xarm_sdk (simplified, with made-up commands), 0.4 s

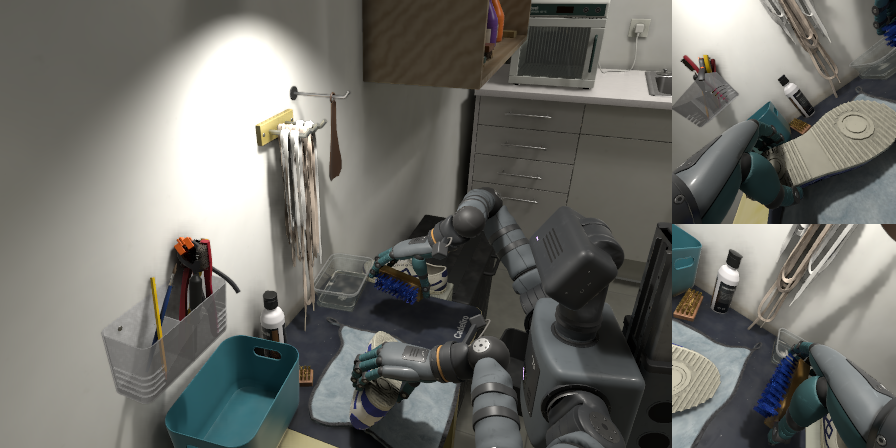R 377 -148 109, 14 1 -99, 94 -33 13, 96, tips 3 -8 122, 21 118 117, 3 113 122, -16 111 118, -27 97 106. L 392 114 73, 42 -8 -90, -89 16 -43, 59, tips 15 -8 125, 21 -81 126, 4 -84 126, -13 -85 122, -27 -80 109. Camera 317 808 766, 18 -87 -46, -98 -19 -3
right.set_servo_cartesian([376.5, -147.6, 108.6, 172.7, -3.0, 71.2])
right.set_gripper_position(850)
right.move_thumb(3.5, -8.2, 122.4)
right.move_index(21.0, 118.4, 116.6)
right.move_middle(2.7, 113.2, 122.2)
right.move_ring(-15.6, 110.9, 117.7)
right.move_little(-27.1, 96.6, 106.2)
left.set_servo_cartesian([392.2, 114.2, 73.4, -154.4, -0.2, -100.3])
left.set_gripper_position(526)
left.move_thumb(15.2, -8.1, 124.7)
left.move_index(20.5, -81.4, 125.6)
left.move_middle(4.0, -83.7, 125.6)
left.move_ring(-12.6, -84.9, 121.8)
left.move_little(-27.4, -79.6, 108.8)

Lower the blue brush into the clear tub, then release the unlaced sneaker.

right.set_servo_cartesian([413.0, -172.0, 125.0, 169.5, -7.6, 54.9])
right.set_gripper_position(835)
right.move_thumb(0.8, 20.9, 125.1)
right.move_index(20.9, 117.8, 116.0)
right.move_middle(4.5, 97.7, 124.6)
right.move_ring(-14.5, 94.2, 121.3)
right.move_little(-27.0, 98.0, 105.5)
left.set_servo_cartesian([392.4, 114.4, 73.5, -154.3, -0.3, -100.2])
left.set_gripper_position(395)
left.move_thumb(16.6, -17.1, 124.7)
left.move_index(20.2, -77.8, 125.5)
left.move_middle(4.0, -80.8, 125.0)
left.move_ring(-12.6, -83.8, 121.7)
left.move_little(-27.4, -79.1, 108.9)
